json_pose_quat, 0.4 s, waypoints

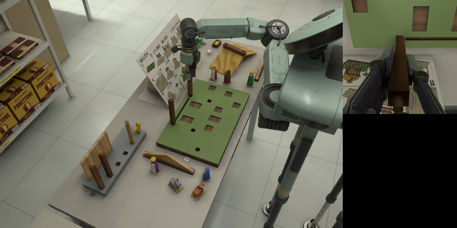R 647 -150 166, 0 1 -100, -1 100 1, 17. Base. Camera 164 861 1142, 34 -57 -74, -89 -45 -7
{"arm": {"position": [0.647, -0.150, 0.166], "rotation": [0.001, 0.004, -1.000, -0.005], "gripper": 0.017}, "base": [0.000, 0.000, 0.000]}

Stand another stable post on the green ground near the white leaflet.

{"arm": {"position": [0.646, -0.148, 0.150], "rotation": [-0.001, 0.011, -1.000, -0.005], "gripper": 0.000}}
